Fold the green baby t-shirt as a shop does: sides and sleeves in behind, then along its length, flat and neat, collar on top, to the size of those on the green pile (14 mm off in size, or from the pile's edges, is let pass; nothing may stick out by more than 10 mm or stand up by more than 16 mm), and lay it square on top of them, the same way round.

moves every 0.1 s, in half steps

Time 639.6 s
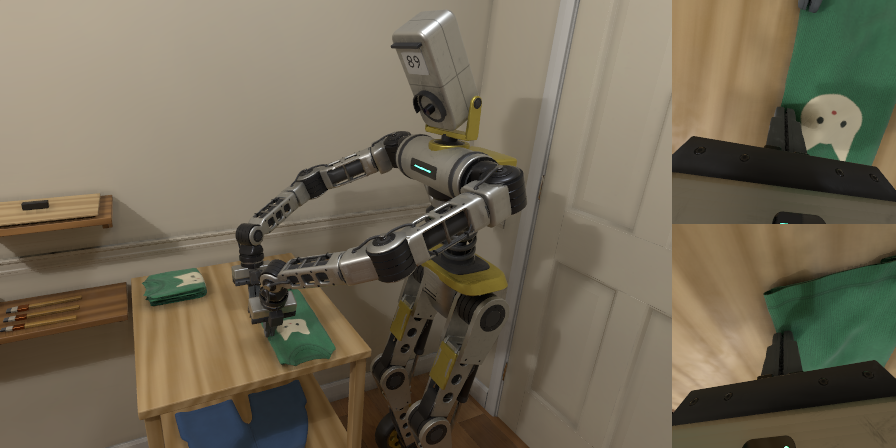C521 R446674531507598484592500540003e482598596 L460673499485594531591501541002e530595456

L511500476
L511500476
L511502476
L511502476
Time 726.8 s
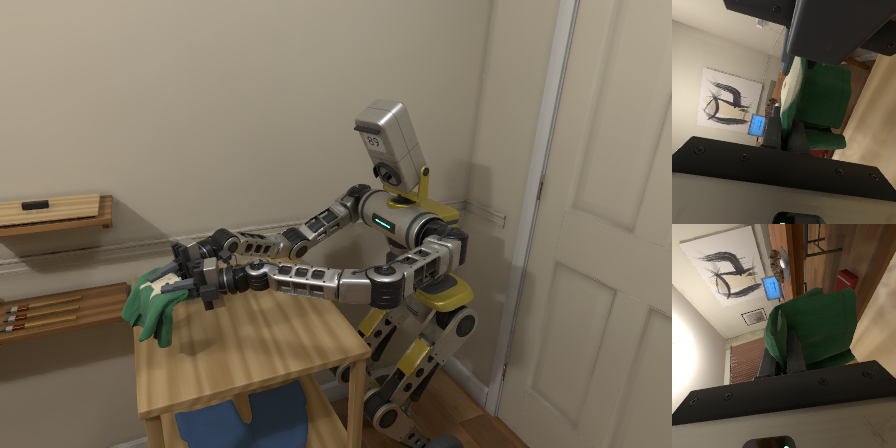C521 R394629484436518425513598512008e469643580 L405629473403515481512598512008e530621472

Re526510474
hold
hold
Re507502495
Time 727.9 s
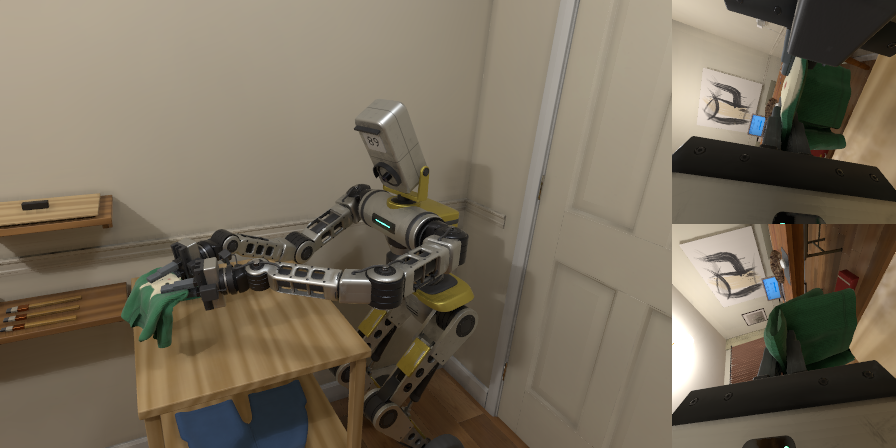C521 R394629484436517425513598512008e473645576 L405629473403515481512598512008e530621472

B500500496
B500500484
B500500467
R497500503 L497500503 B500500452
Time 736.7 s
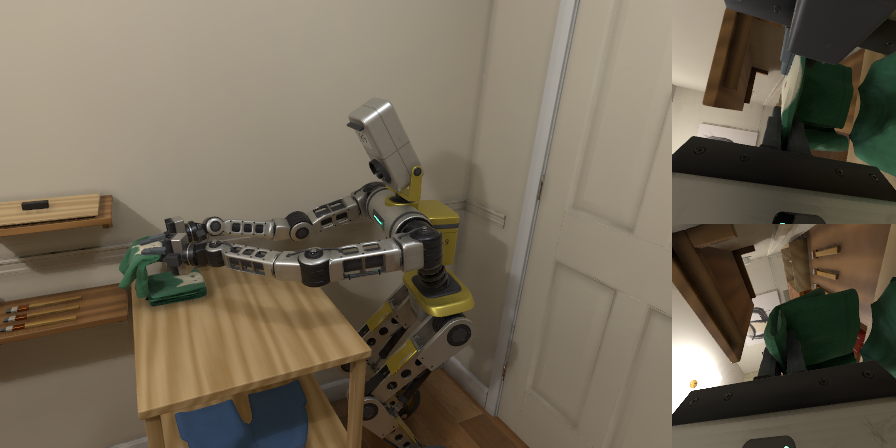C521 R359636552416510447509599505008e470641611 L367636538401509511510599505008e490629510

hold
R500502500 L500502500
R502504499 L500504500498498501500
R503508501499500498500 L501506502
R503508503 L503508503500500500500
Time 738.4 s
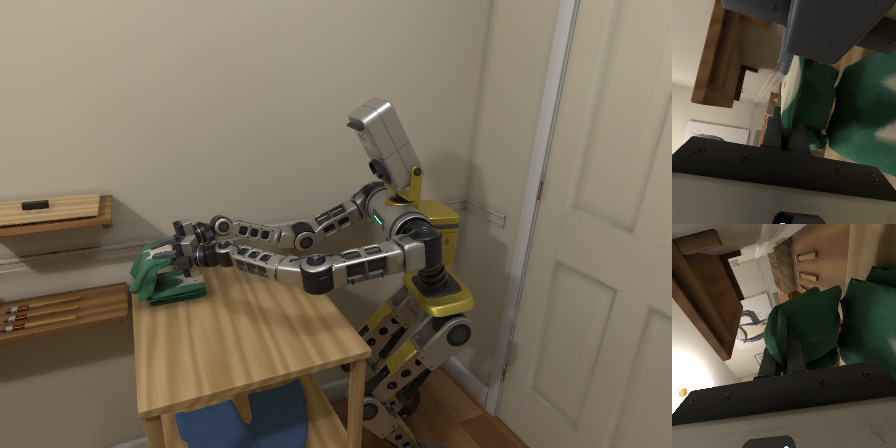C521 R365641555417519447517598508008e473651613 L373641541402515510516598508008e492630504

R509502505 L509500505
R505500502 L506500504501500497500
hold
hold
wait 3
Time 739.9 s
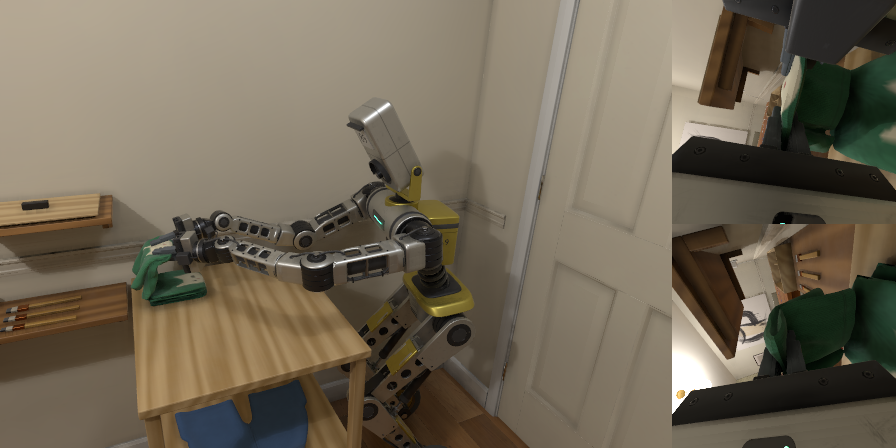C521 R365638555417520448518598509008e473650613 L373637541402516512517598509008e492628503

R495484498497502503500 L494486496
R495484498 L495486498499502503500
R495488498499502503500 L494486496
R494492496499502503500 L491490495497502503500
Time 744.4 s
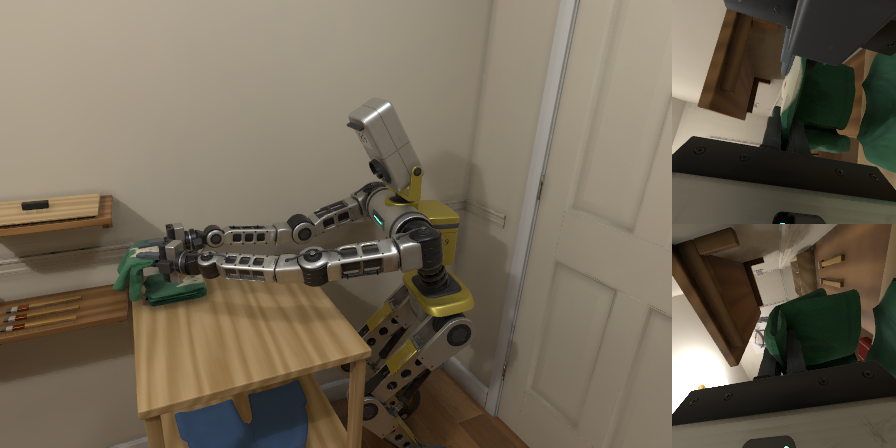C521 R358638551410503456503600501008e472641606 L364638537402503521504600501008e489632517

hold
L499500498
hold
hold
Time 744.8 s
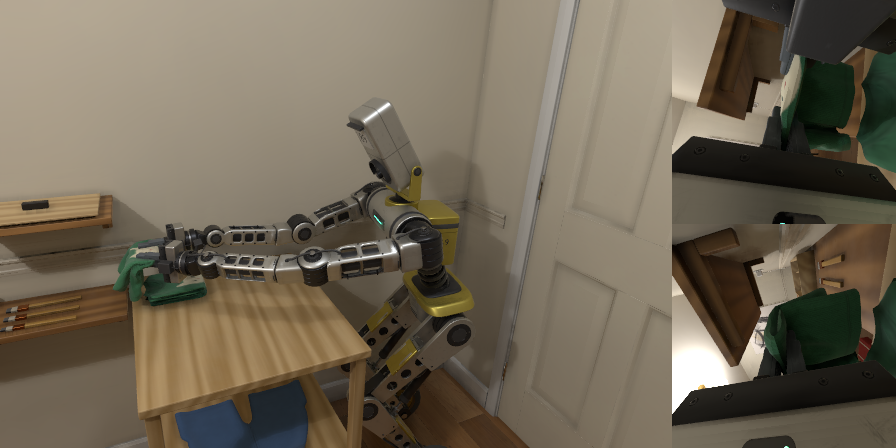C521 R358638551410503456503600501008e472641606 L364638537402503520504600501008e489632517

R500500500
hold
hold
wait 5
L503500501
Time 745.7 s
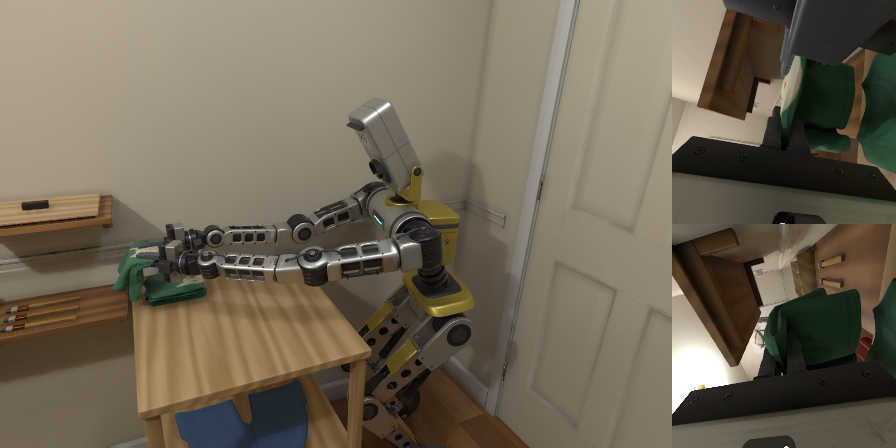C521 R358638551410503456503600501008e472641606 L364638537402503520504600501008e489632517

R501502502499498498500 L503500503502500499500
R502502504501498497500 L503500503
R504502505501498497500 L506500504502498499500
R507502501501496497500 L508502503501496497500
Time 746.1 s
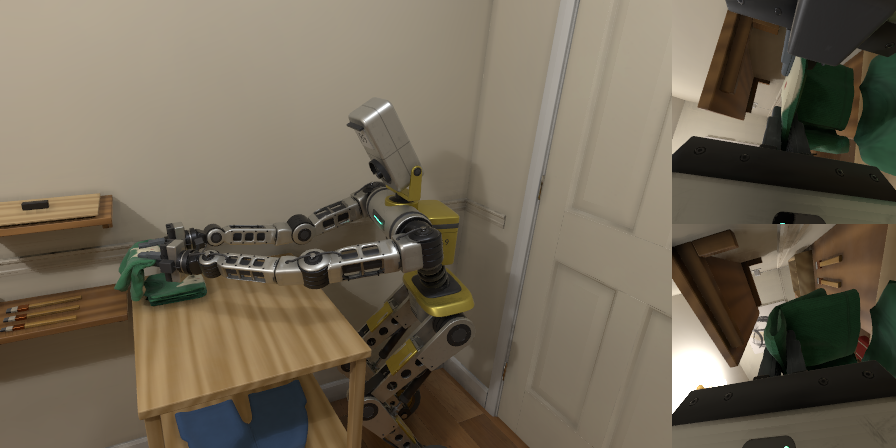C521 R358639552411505455505600502008e472642607 L365638538402504520504600502008e490633514

R508504503502496495500 L508504503500496496500
R507504506 L509502507500498496500
R508504503501496497500 L511502504503498497500
R508504503502496495500 L511504504503496497500
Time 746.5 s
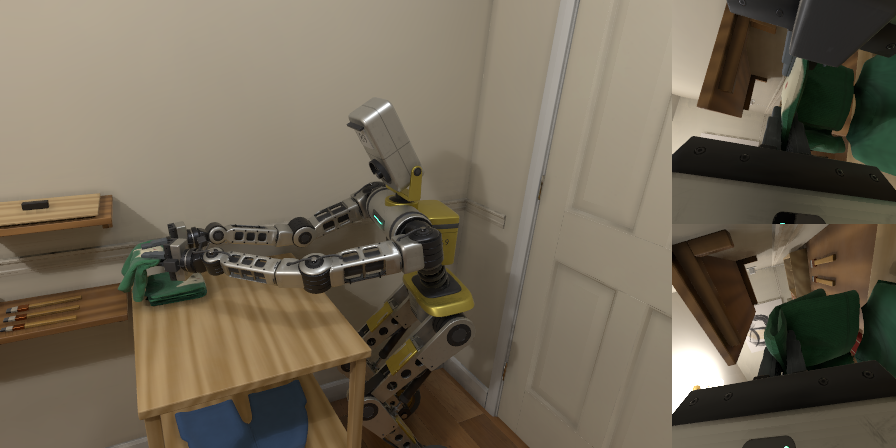C521 R360640552412508453508600503008e472645609 L367639538402507518507600504008e490633510

R509502505502496495500 L511504504502496495500
R511504504 L511502506502498495500
R511504506502498495500e500514515 L511504506502498495500
R513504505502498495500 L514504507502498495500
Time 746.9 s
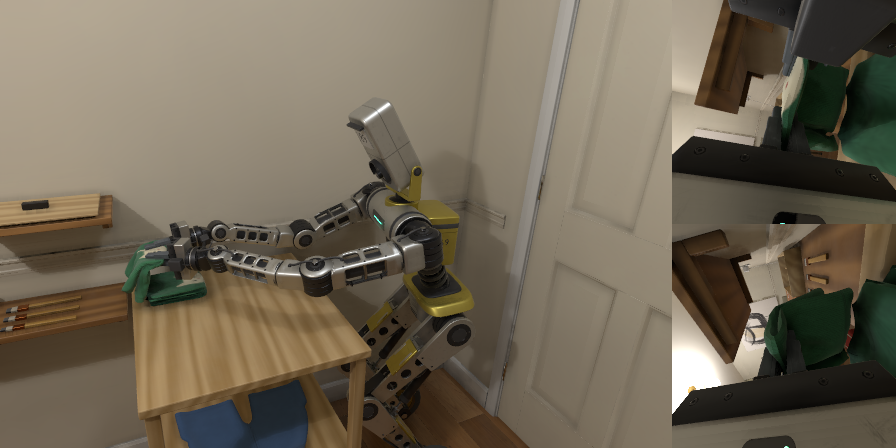C521 R362641553414513451512599505008e473648612 L369640539402510515511599506008e491634507

R514502507502496495500 L515502509502498495500e504492483
R514506507503496492500 L516504506502496495500
R514502507504498494500 L515504509504496494500
R513504505502498495500 L514504507503498492500
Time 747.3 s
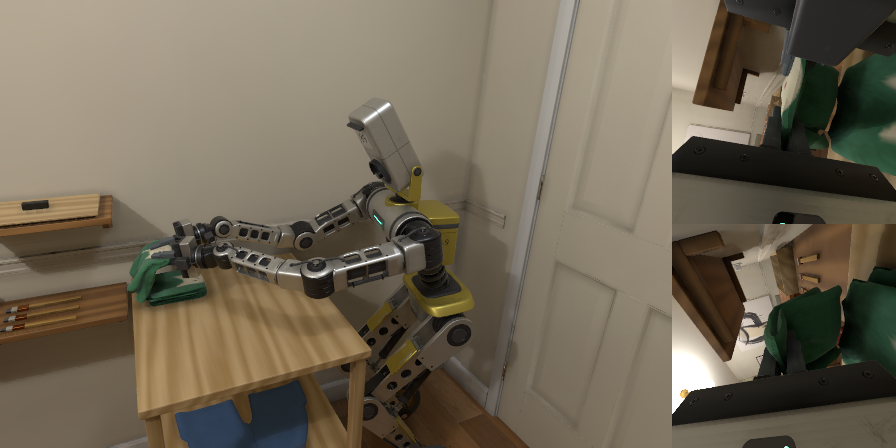C521 R365641555416518449516598508008e473651614 L373641541402514513515598508008e492633504

R509504507502498495500 L513502505502498495500
R507502506 L509502505501498497500
R505500502501498497500 L504504505
L503500501
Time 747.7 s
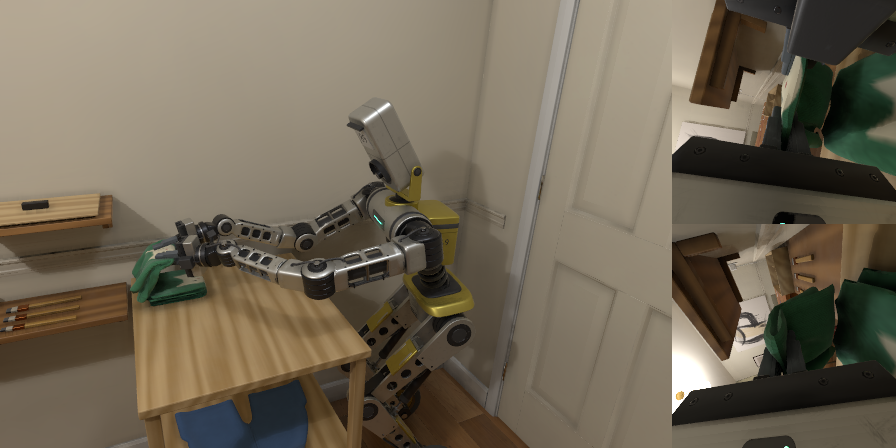C521 R367642556417521449519598509008e474653616 L375641542402517512518598509008e493633502

hold
hold
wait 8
R500502500
Re503498501 Le500494500
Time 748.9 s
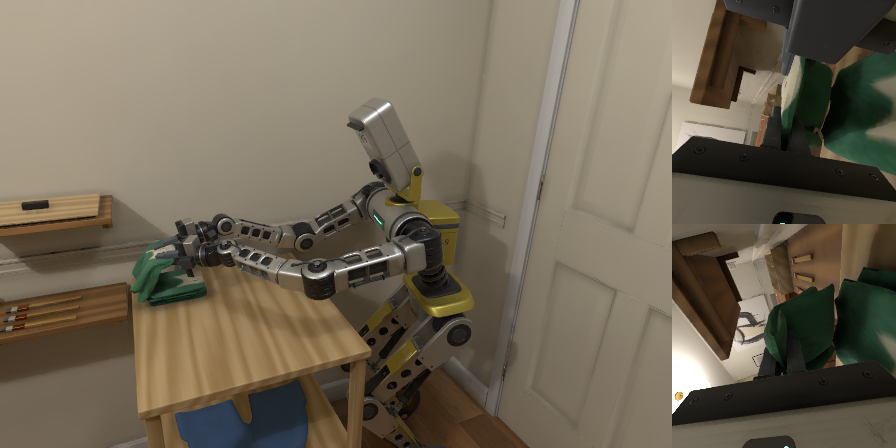C521 R367642556417521448519598509008e473653616 L375641542402517512518598509008e493633502

Re504492500 L500502500e501492502
Re505488502 Le502492504
Re505484502 Le502492506
Re507480501 Le503490507
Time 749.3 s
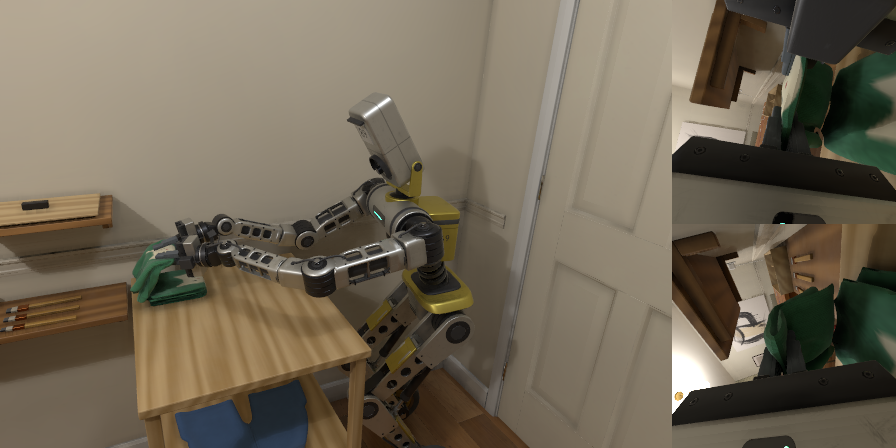C521 R367642556417521448519598509008e474650616 L375641542402517512518598509008e493631503

Re507476501 Le504488509
Re507474501 Le504486509
Re506472504 Le505486511
Re505470502 Le505486511
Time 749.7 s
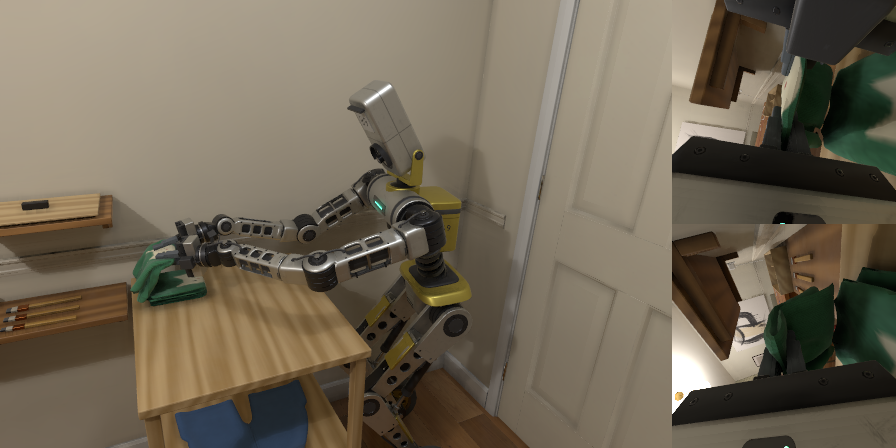C521 R367642556417521448519598509008e476644616 L375642542402517512518598509008e494628505

Re505470502 L500500500e504486514
Re504472500 Le504486514
Re504472500 Le503486512
Re503476501 Le503488512
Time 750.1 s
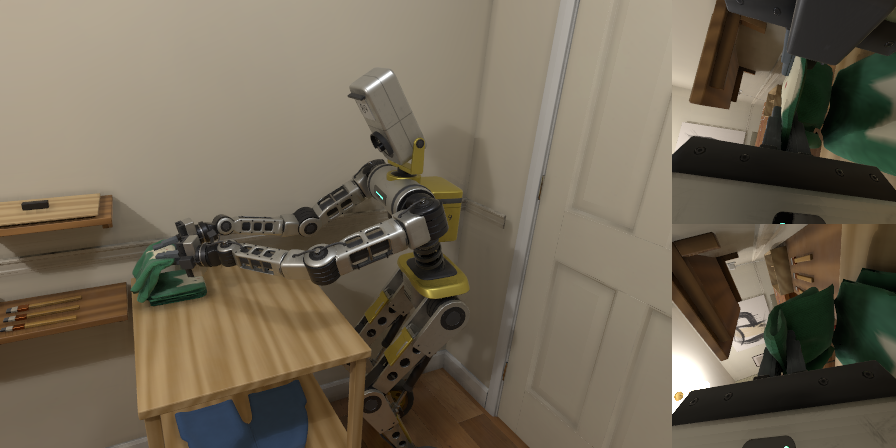C521 R367642556417521448519598509008e477638617 L375641542402517512518598509008e495625507

R500498500e503480501 L500500500e504490509
Re501484502 Le503492507
R500498500 L500498500
hold
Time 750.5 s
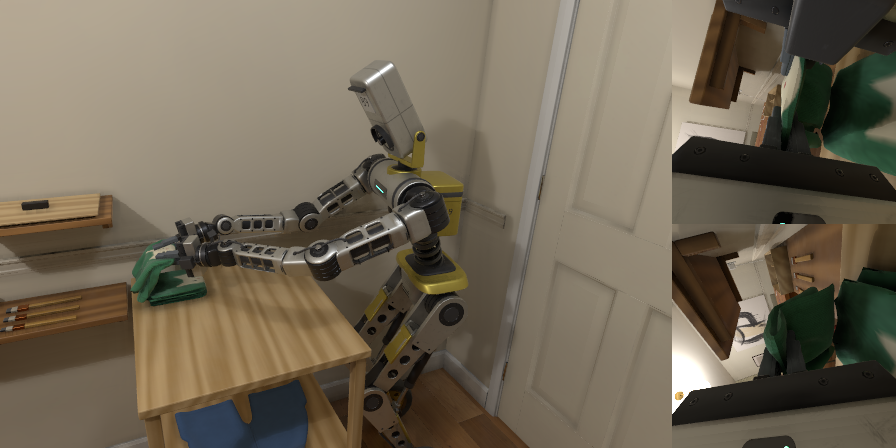C521 R367642556417521448519598509008e477634617 L375641542402517512518598509008e495623509

hold
hold
hold
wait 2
R503500501 L503502501501500497500
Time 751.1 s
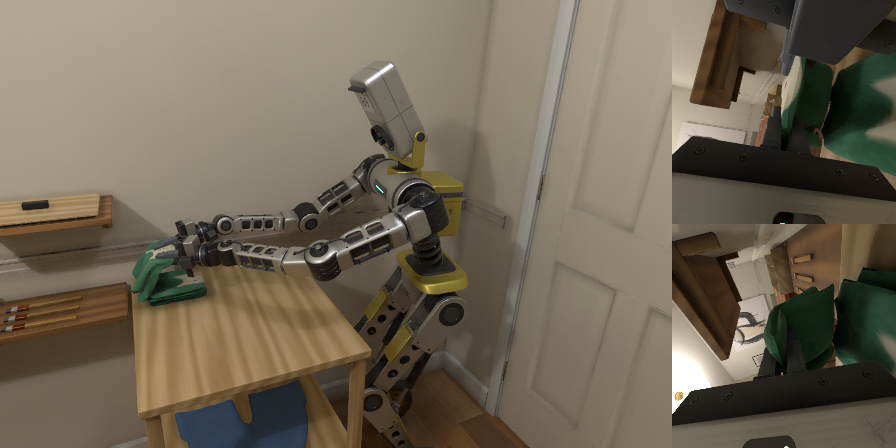C521 R367642556417521448519598509008e477634617 L375641542402517512518598509008e495623509

R505500502499500498500 L505504502500500496500
R509504505500500496500 L508504503501498493500
R511504506502500495500 L511504506503498492500
R514506507503500492500 L514506507504500494500
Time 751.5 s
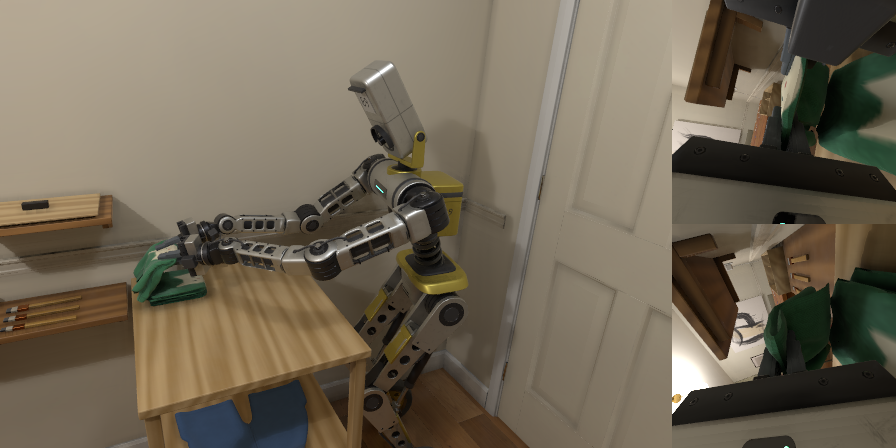C521 R369642557418524448521597510008e478637618 L377642543403521512522597511008e495622507

R514506507505500491500 L513506505504500494500
R514508507503500492500 L514508507503500492500
R512508508503500492500 L512506508503500492500
R511508506504500494500 L511508506503500492500
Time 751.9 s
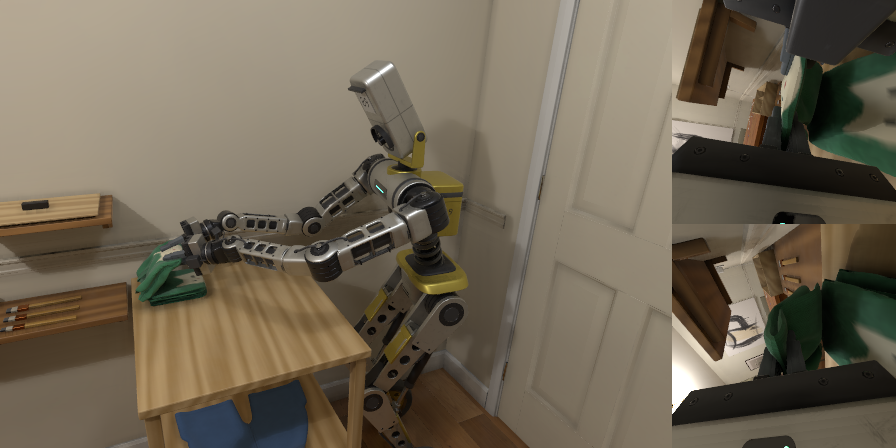C521 R372644558419530449528595513008e480639619 L380644545404526512527595514008e496621504

R511506504504500494500 L511508504503500492500
R509508505503500492500 L511508504504500494500
R509508505502500495500 L509508505504500494500
R509510505502500495500 L509510505503500492500
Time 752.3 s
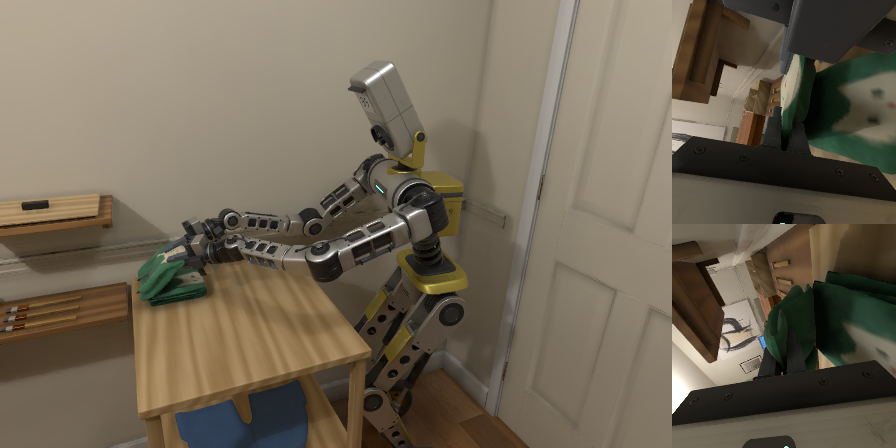C521 R374646559421535450532594515008e481640619 L382646546406531513532593516008e496621503

R509510505503498492500 L509508505502500495500
R508506503503498492500 L509508505502500495500
R508508503504500494500 L508508503504500494500
R508510503504500494500 L508508503504500494500
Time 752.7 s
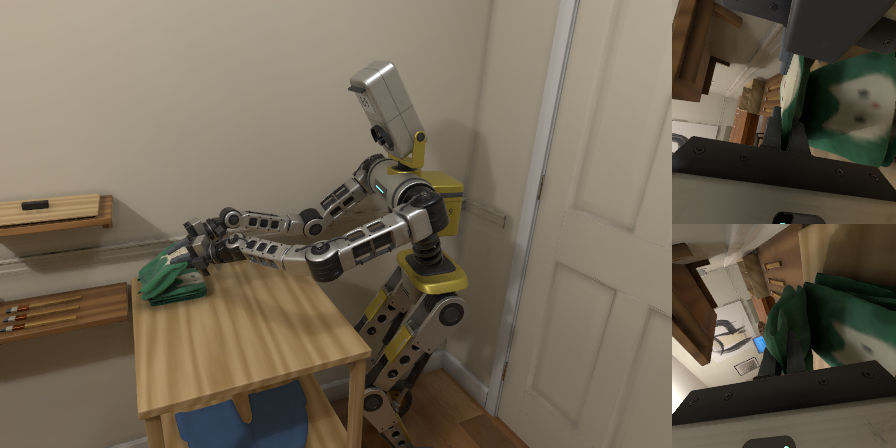C521 R376647560423540450536592517008e481641620 L383647547407534513536592518008e496620502

R508510503502500495500 L508508503502500495500
R508508503502500495500 L507508506501500493500
R509510505504500494500 L507510506503500492500
R507510506503500492500 L507510506504500494500
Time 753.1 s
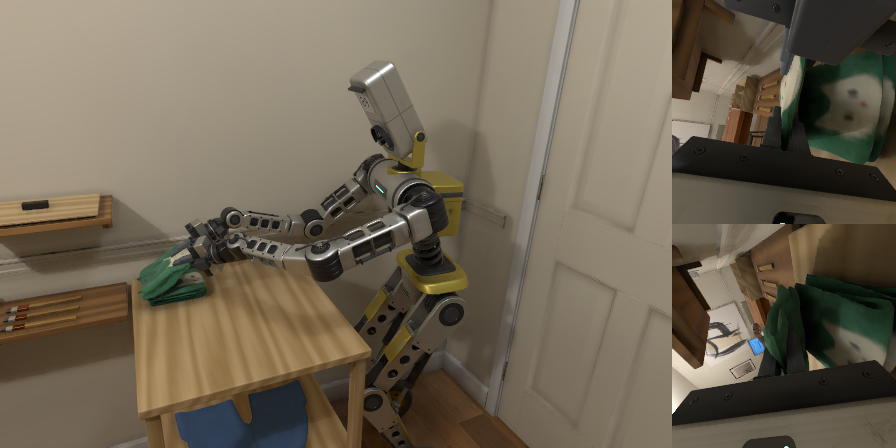C521 R378650561425545451540589520008e481642620 L385649547409539514541589520008e496620502

R506510504503500492500 L508510503504500494500
R505508502 L508508503502500495500
R505506502503500497500 L505506502502500495500
R505506502 L503506501
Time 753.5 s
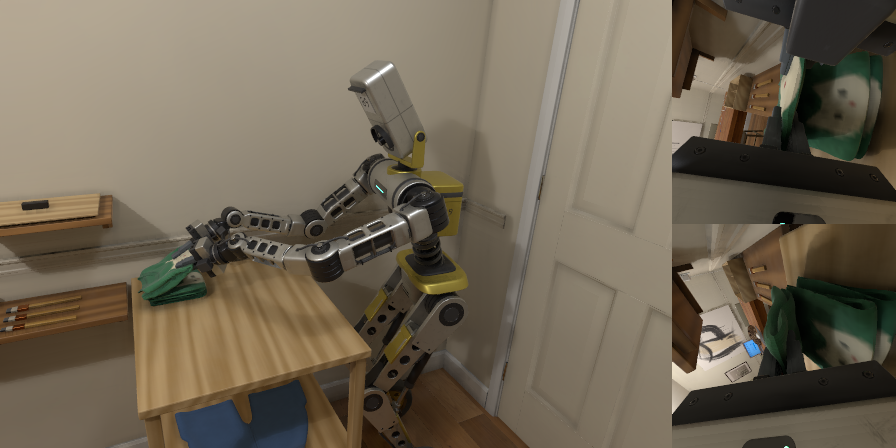C521 R379652562427549452544587522008e481642621 L387651548411542515545587522008e496620501

R503502501501500497500
L501502502
hold
hold
hold
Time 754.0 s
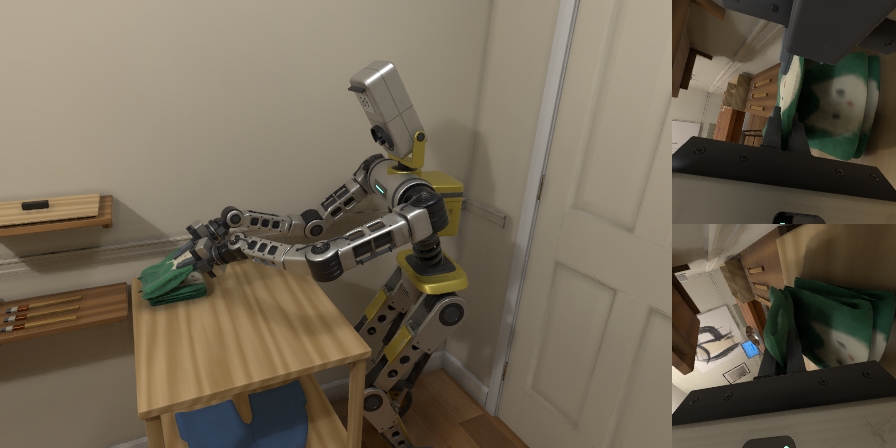C521 R379652562427550452545587522008e481642621 L387652548411542515545587522008e496620501

R501502502 L500500500502500499500
R503504501501500497500 L503502501
R503508503 L504506500501500497500
R504508505503500497500 L505510502502500495500
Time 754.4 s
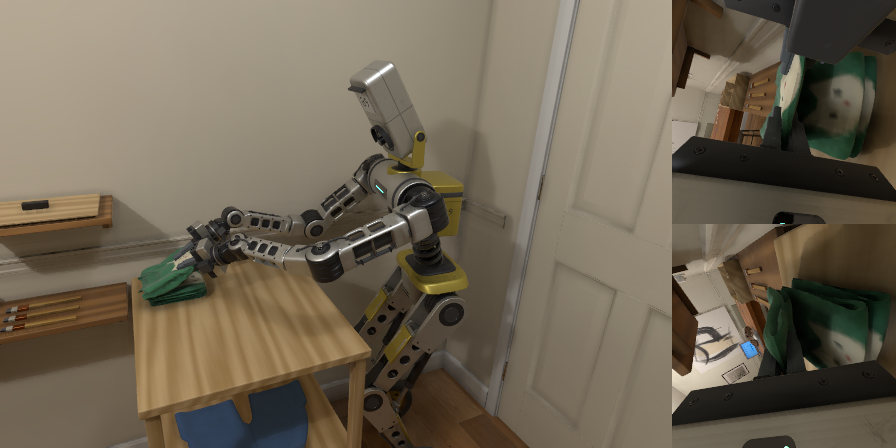C521 R380653562428550453545586522008e482642621 L388653549411543515546586523008e496620501

R506512504502500495500 L504510505502500495500
R506510504502500495500 L504510505503500497500
R506512504502500495500 L506510504503500497500
R506510504502500495500 L506510504502500495500
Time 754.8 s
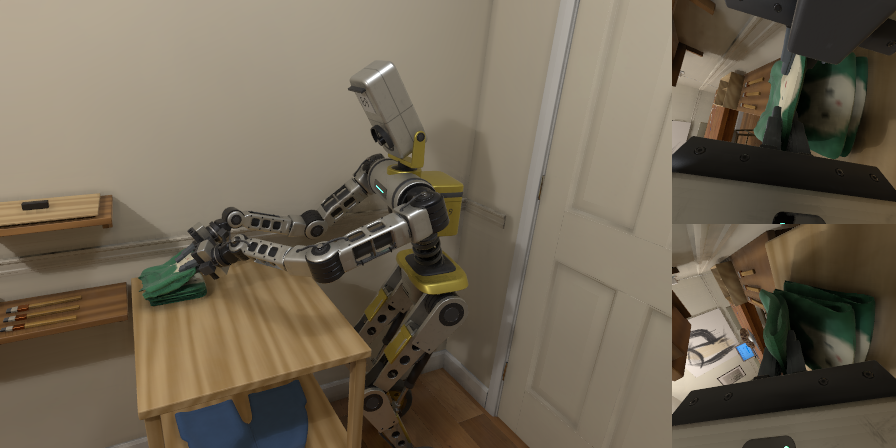C521 R381656563430554454549584524008e482643621 L389655549413546516549584525008e496620501

R506510504502500495500 L506510504502500495500
R504510505 L506510504
R503510503501500497500 L505510502501500497500
R503508503503500497500 L503508503502500495500
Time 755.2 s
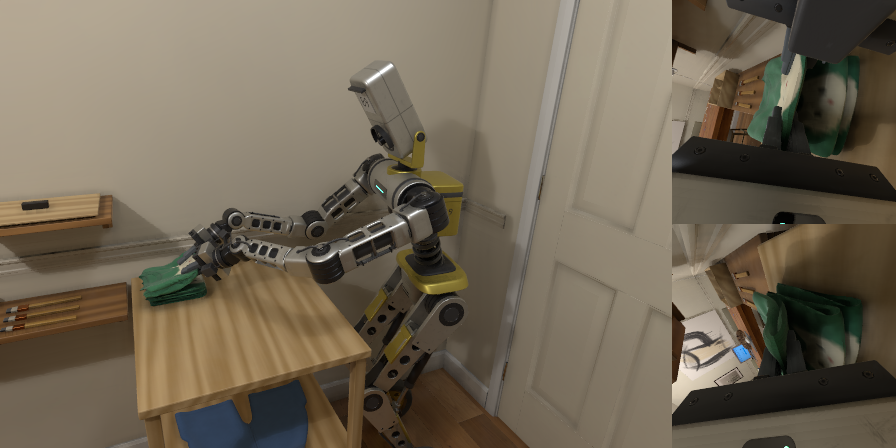C521 R382658564431556454551583525008e482643622 L390657550414548517551582525008e497621501

R503508503503500497500 L503508503
R503508503500500496500 L503510503501500497500
R503510503500500496500 L503510503501500497500
R503508501503500497500 L503508503501500497500
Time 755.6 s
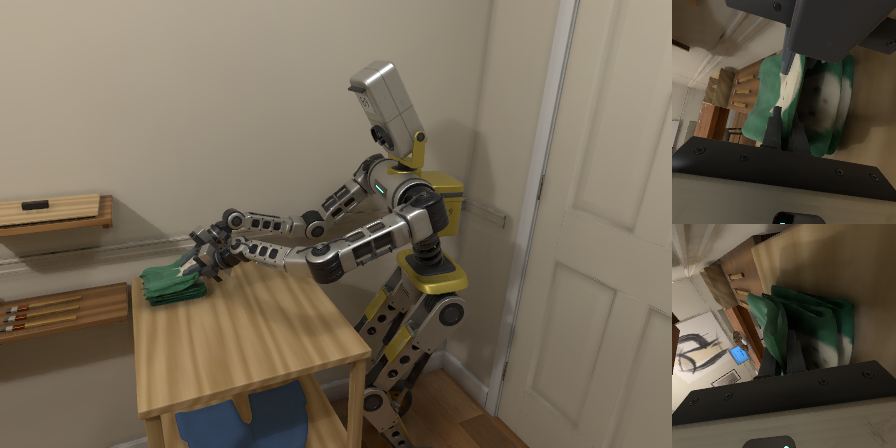C521 R383660565433559455553581526008e482643622 L391659551415550517553581526008e497621502

R503508501 L503508501501500497500
L501506502501500497500
R501504502
L500500500
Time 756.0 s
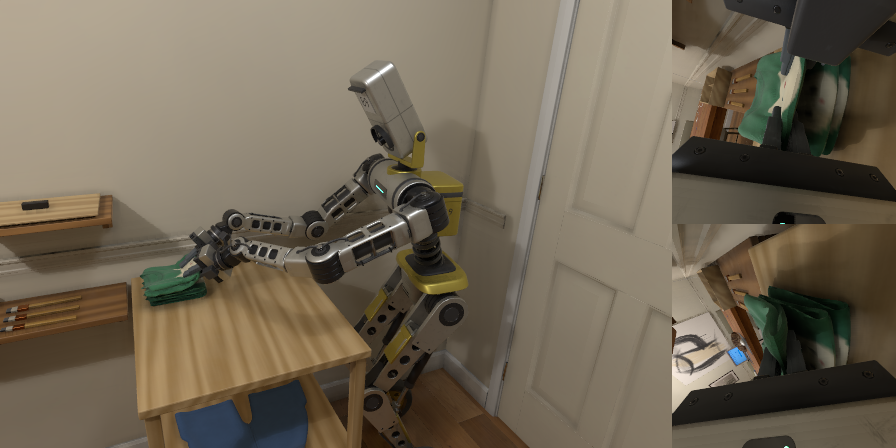C521 R383661565433559455554580527008e483643622 L391660551416551518554580527008e496621502

hold
hold
L503500501
hold
L503500501
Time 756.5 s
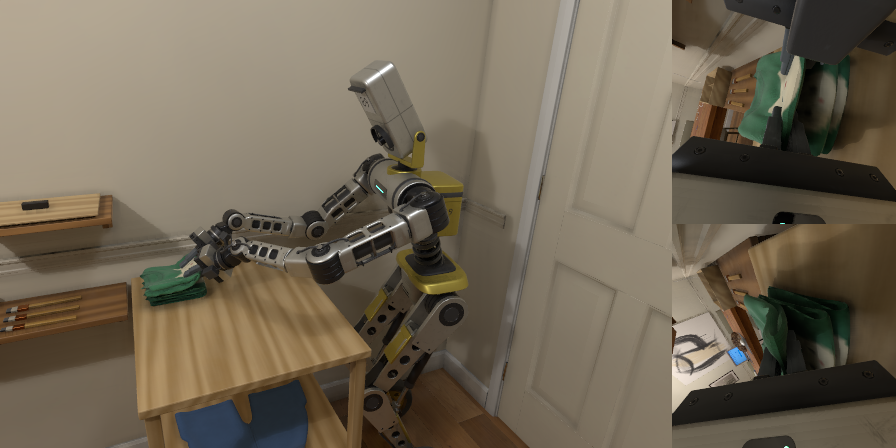C521 R383661565433559455554580527008e483644622 L391660551416551517554580527008e497621502

L503500503
L506500504
L506500504
hold
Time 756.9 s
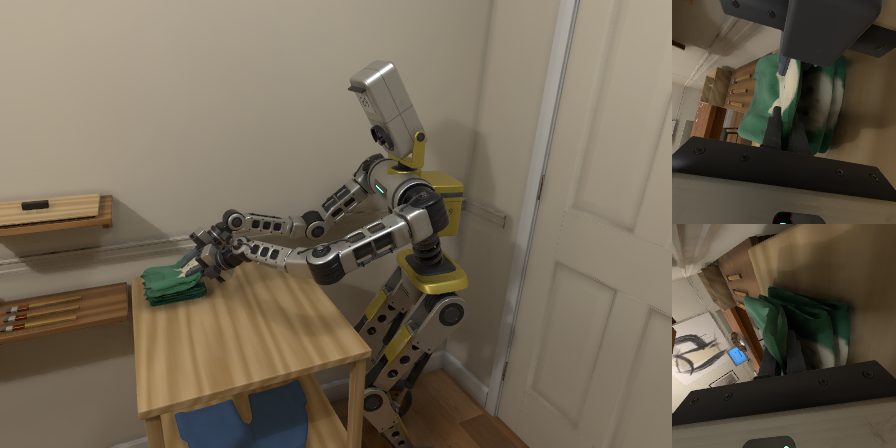C521 R383661565433559455554580527008e483644622 L392660552416551518554580527008e497622501

L503500501
hold
hold
hold
L500498500502500499505
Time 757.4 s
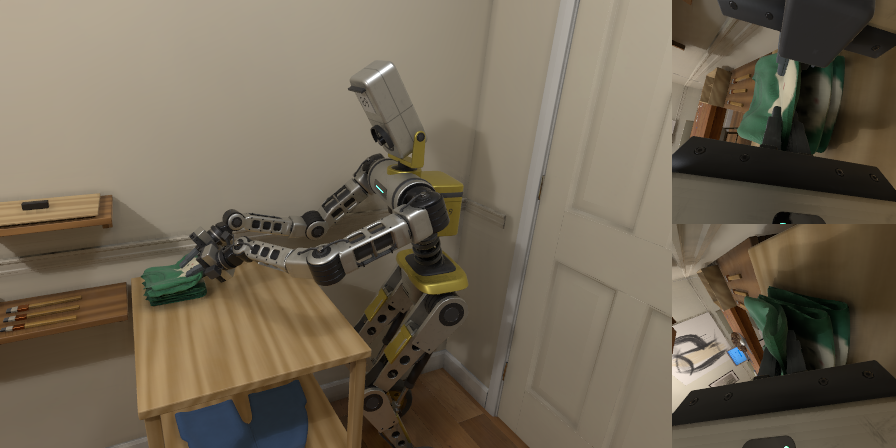C521 R383661565433559455554580527008e483644622 L393660552416551517554580527008e497622501

L499496498502500499506
L497496499
L497496499500502500504
hold
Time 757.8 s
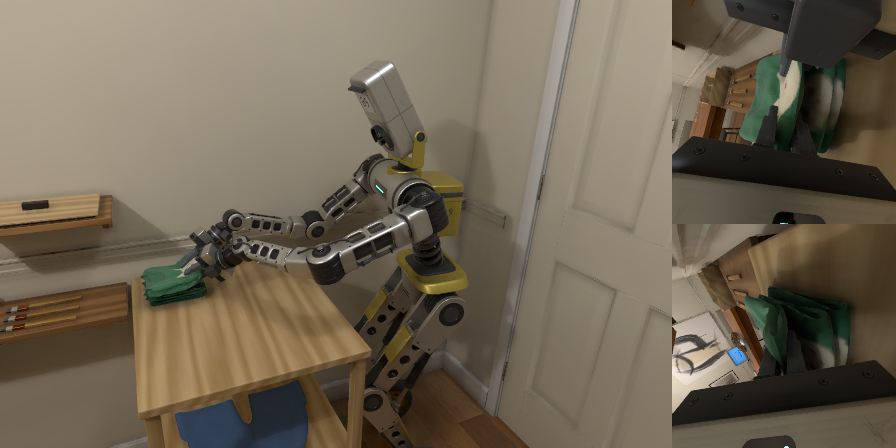C521 R383661565433559455554580527008e483644622 L392659552416551518554579527018e497621501

L499498498
hold
hold
L504498498
L506496498
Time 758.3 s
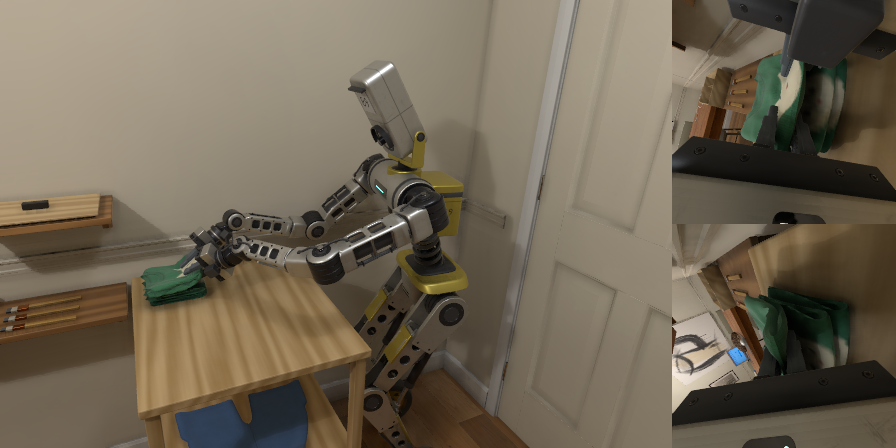C521 R383661565433559455554580527008e483644622 L392659551416551519554579527018e497621500

L509494496
L512492497
L514492498
L514492496
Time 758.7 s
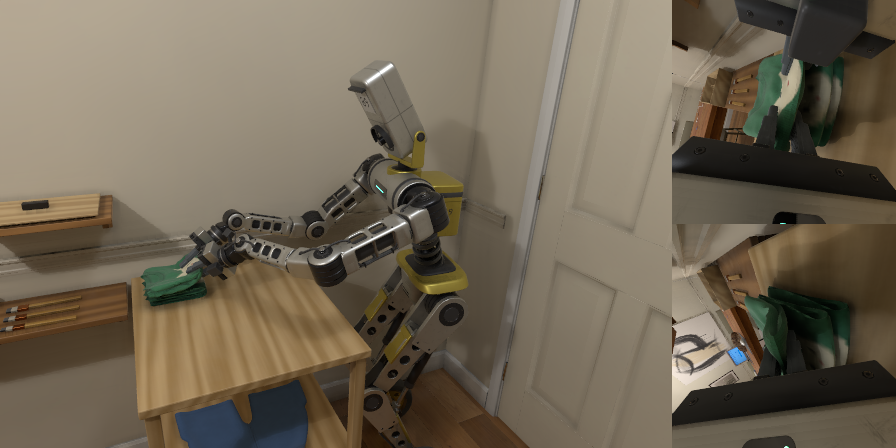C521 R383661565433559455554580527008e483644622 L394657551416551519554580527018e498621497

L514492496
L516490497
L515492495
L515492495
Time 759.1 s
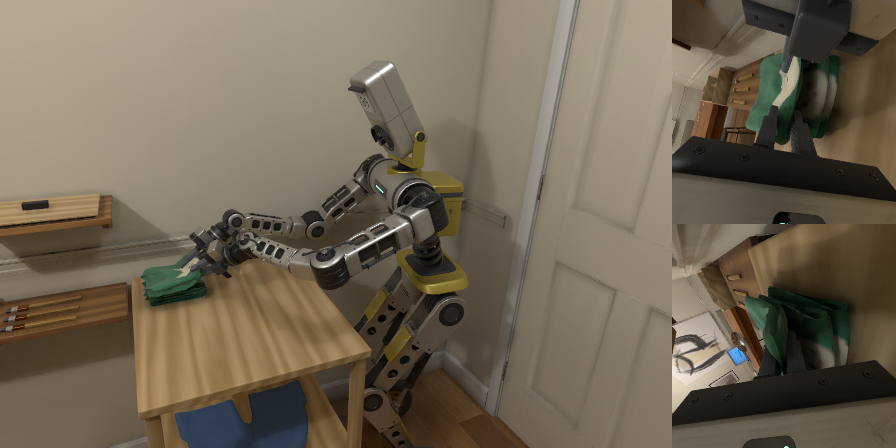C521 R383661565433559455554580527008e483644622 L398655550416551519554579527018e500621494

L515490495
L517490495
L515490495
L515490495
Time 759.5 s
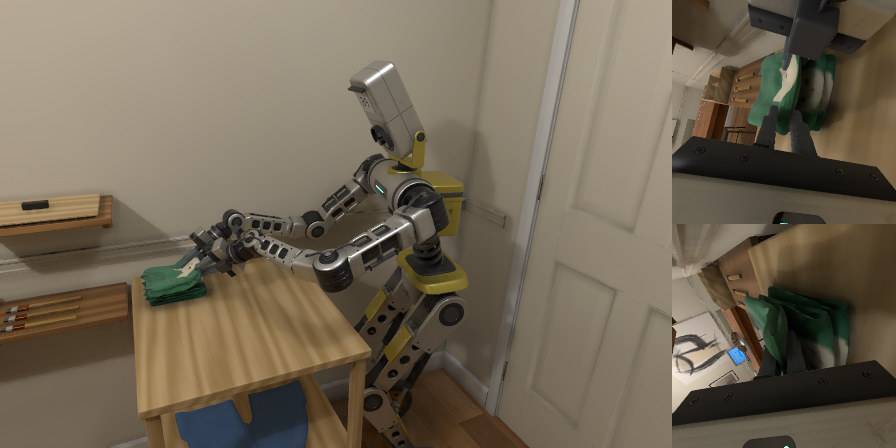C521 R383661565433559455554580527008e483644622 L402653549416551518554579527018e502621491

L514490496
L514492496
L514492496
L512494497
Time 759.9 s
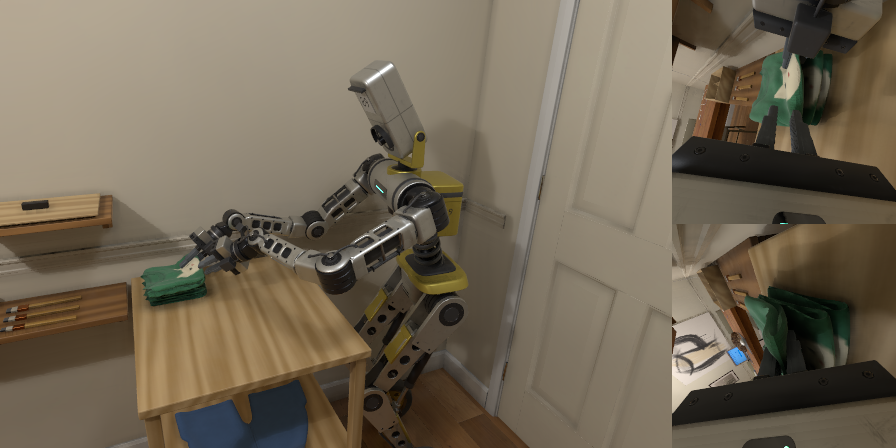C521 R383661565433559455554580527008e483644622 L405651548416551518554580527018e503620488

L510494498
L508494499
hold
hold
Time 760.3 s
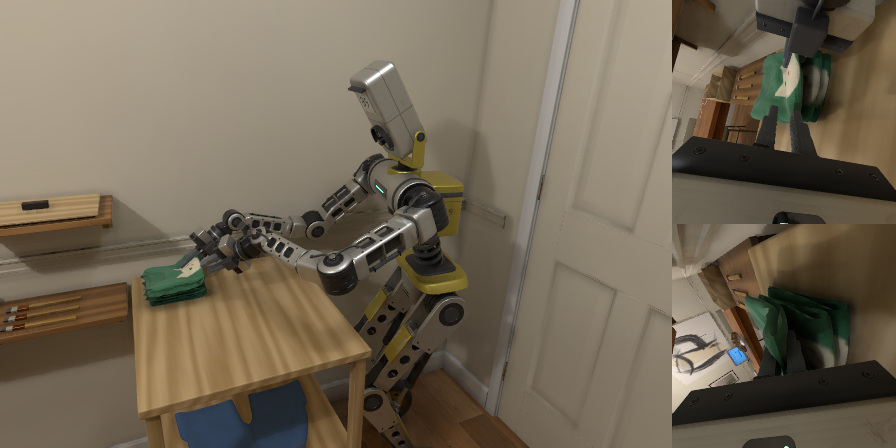C521 R383661565433559455554580527008e483644622 L407650547416551519554579527018e504620486

hold
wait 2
L502498499497500499504
L504498498494502501503
L503496497492506501500
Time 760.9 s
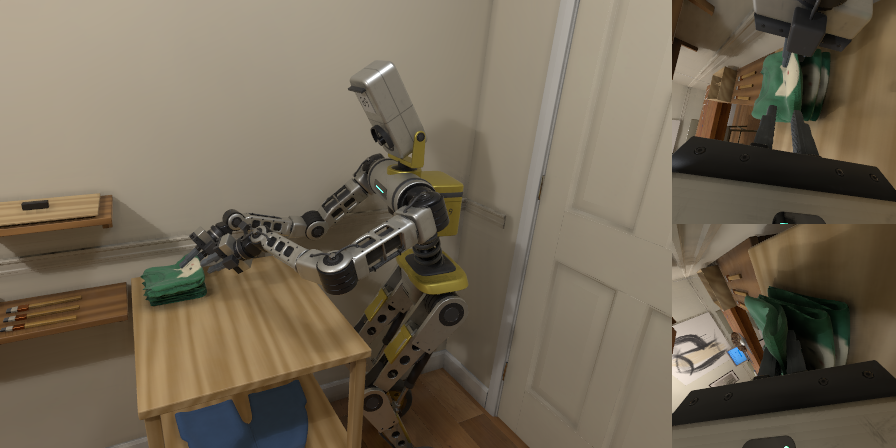C521 R383661565433559455554580527008e483644622 L407650547416552518555580524021e504620486

L505494496488508503503
L506492493484510503500
L506490493481512502505
L506488493479514502500
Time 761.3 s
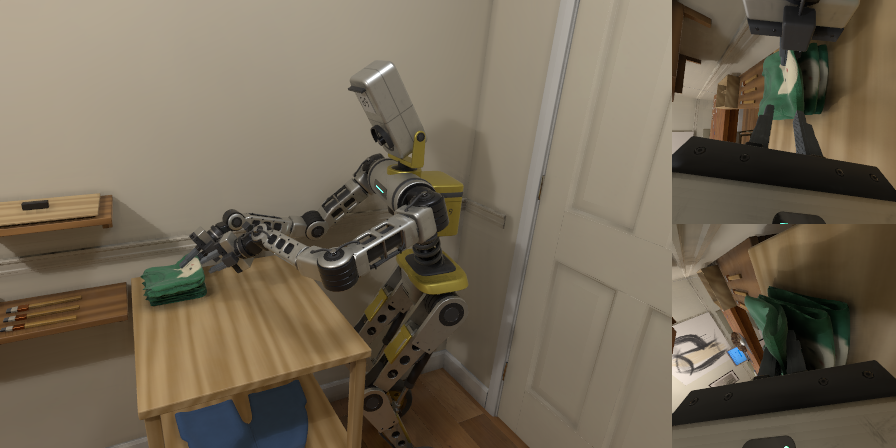C521 R383661565433559455554580527008e483644622 L408648546417552518554583509028e504616484

L508488494477516501504
L509488492475518502500
L509488492475518502505
L508490492475518502500
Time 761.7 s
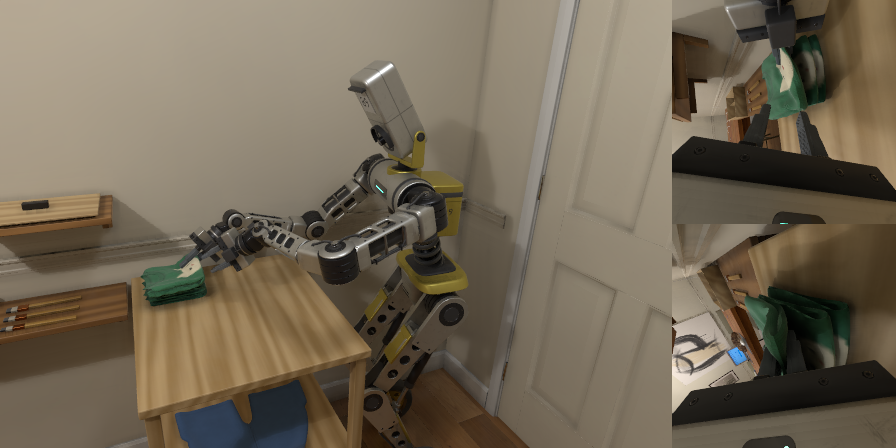C521 R383661565433559455554580527008e483644622 L410645544418554519553584489037e504611481

L508490492473518503504
L506492493473518503500
L505492496475518502503
L503496497477516501500
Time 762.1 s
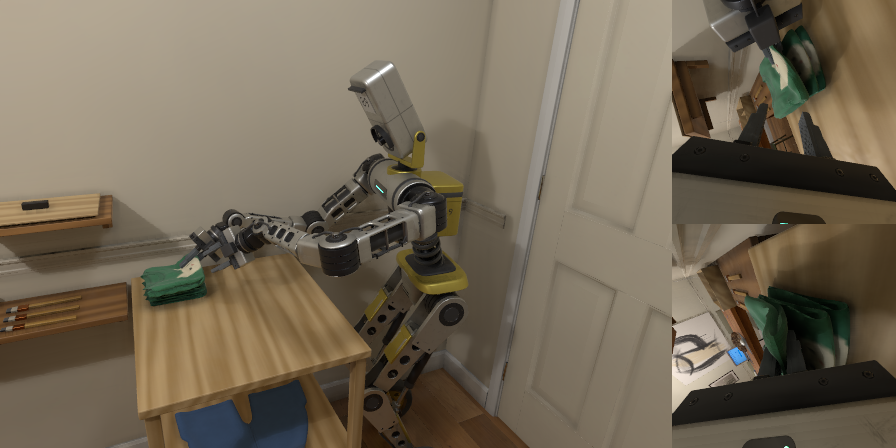C521 R383661565433559455554580527008e483644622 L411643543419556519547580462044e504605480

L503498497478514501504
L499498498478514501500
L498500501478516501504e493474505
L496500500477516501500
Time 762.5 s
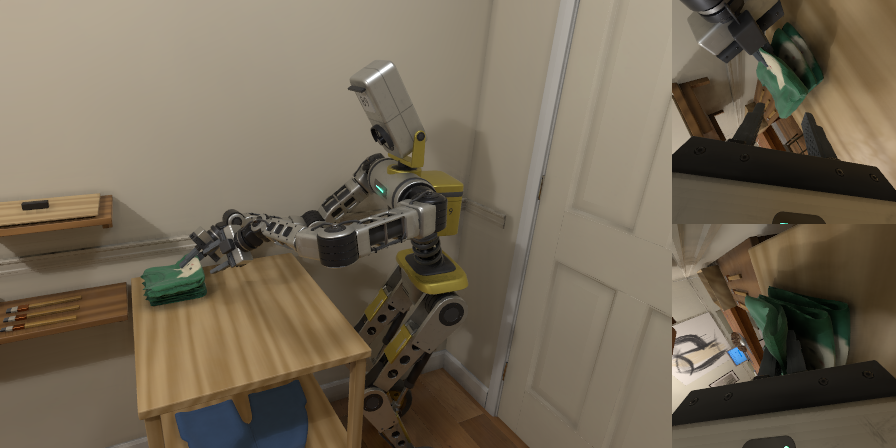C521 R383661565433559455554580527008e483643622 L411643543421558519541574447052e503600480

L496500500477516501505
L493502499474518500500
L490500498474518500505
L488500498474518500500
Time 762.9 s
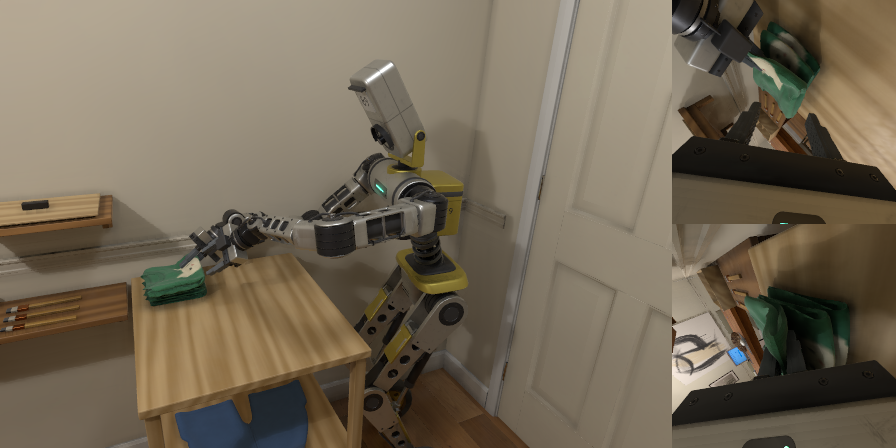C521 R383661565433559455554580527008e483643622 L410643542423561518532562428062e502595482

L488500498474518500505
L486500497474518500500
L486500497472518501504
L486502497471518499500
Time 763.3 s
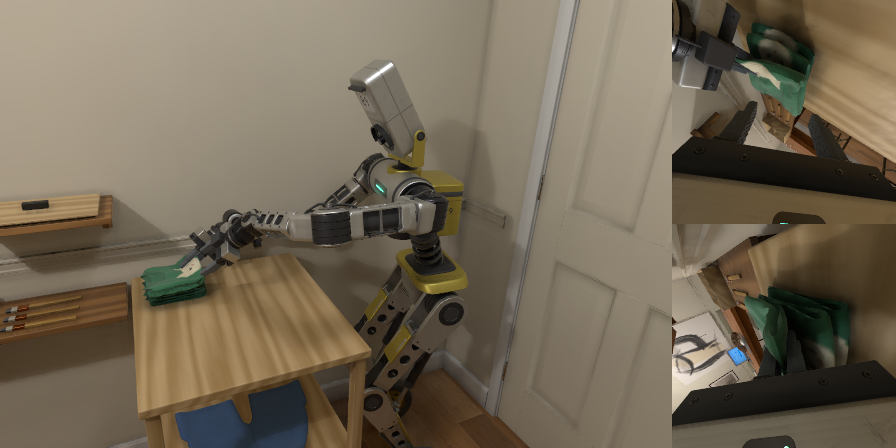C521 R383661565433559455554580527008e483643622 L407643542425564516521546413071e499591486

L484502498473518499505
L484500498476518500500
L486500497477516501504
L485500496477516501500
